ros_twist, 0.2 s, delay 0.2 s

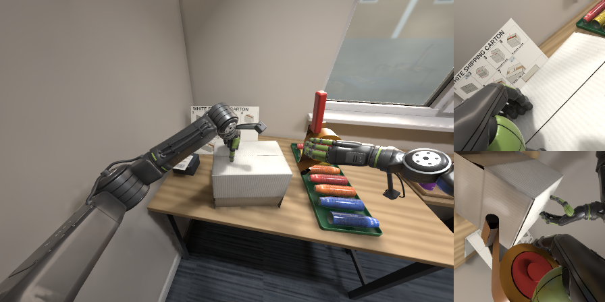R 508 -386 302, 97 -8 -24, 4 98 -18, 96, tips 16 -8 123, 23 112 121, 5 108 125, -11 105 123, -28 101 104. L 574 -75 247, 1 -1 -100, -96 29 -1, 62, tips 15 -9 125, 21 -85 125, 4 -86 125, -13 -86 122, -28 -88 109. Base. Head -5 38. Camera 107 -10 618, 79 -6 -61, -8 -100 0

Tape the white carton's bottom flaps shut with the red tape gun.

right_twist: {linear: {x: 0.103, y: 0.064, z: -0.039}, angular: {x: 0.07, y: 0.04, z: 0.00}}
right_gripper: {position: 0.088}
right_thumb: {thumb_x: 0.000, thumb_y: 0.000, thumb_z: 0.000}
right_index: {index_x: 0.000, index_y: 0.000, index_z: 0.000}
right_middle: {middle_x: 0.000, middle_y: 0.000, middle_z: 0.000}
right_ring: {ring_x: 0.000, ring_y: 0.000, ring_z: 0.000}
right_little: {little_x: 0.000, little_y: 0.000, little_z: 0.000}
left_twist: {linear: {x: 0.004, y: 0.000, z: -0.002}, angular: {x: 0.00, y: 0.00, z: 0.00}}
left_gripper: {position: 0.062}
left_thumb: {thumb_x: 0.000, thumb_y: 0.000, thumb_z: 0.000}
left_index: {index_x: 0.000, index_y: 0.000, index_z: 0.000}
left_middle: {middle_x: -0.001, middle_y: 0.004, middle_z: 0.005}
left_ring: {ring_x: 0.000, ring_y: 0.000, ring_z: 0.000}
left_little: {little_x: 0.000, little_y: 0.000, little_z: 0.000}
cmd_vel: {linear: {x: 0.000, y: 0.000}, angular: {z: 0.00}}
head: {pan: 0.00, tilt: 0.00}
